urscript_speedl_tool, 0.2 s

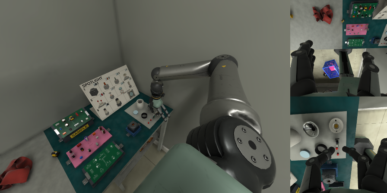R 71 600 517, 0 100 -1, 78 -1 -62, 19, tips 0 -19 145, 23 102 129, 0 17 147, -23 102 129. L -482 174 158, 0 100 0, 72 0 69, 126, tips 0 76 145, 23 -74 147, 0 -74 147, -23 -74 147. Base. Head -44 41. Camera 677, 0 65 76, 100 0 0

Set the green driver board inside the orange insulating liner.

speedl(in_tool([-0.003, -0.017, 0.056, 0.03, 0.02, 0.04]), a=5) # right
rq_move(217) # right
set_thumb([0.000, 0.000, 0.000]) # right
set_index([0.000, 0.000, 0.000]) # right
set_middle([0.000, 0.000, 0.000]) # right
set_ring([0.000, 0.000, 0.000]) # right
speedl(in_tool([0.000, 0.000, 0.000, 0.00, 0.00, 0.00]), a=5) # left
rq_move(0) # left
set_thumb([0.000, 0.000, 0.000]) # left
set_index([0.000, 0.000, 0.000]) # left
set_middle([0.000, 0.000, 0.000]) # left
set_ring([0.000, 0.000, 0.000]) # left
set_base([0.000, 0.000, 0.00])
set_head([0.00, 0.00])
